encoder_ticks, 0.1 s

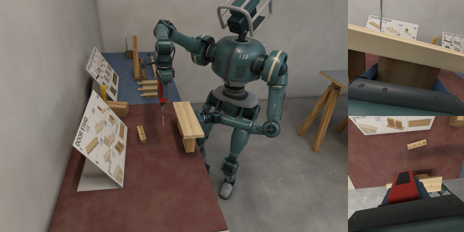R joints 122 20 -115 68 -58 90 -100, 545 -135 326, 0 -1 -100, -63 -78 1, 42. L joints 26 18 -81 103 -63 -35 89, 393 -134 86, 71 -71 0, -71 -71 -5, 100. Torso joints 381. Base. Camera 1243 400 822, -68 -46 -58, -58 81 3
3433,2276,737,2824,1383,3073,912,42,2343,2256,1125,3222,1333,1650,3056,100,381,0,0,2048

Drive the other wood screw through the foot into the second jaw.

3467,2222,738,2812,1429,3087,1102,32,2324,2253,1132,3198,1290,1665,3108,90,381,0,0,2048
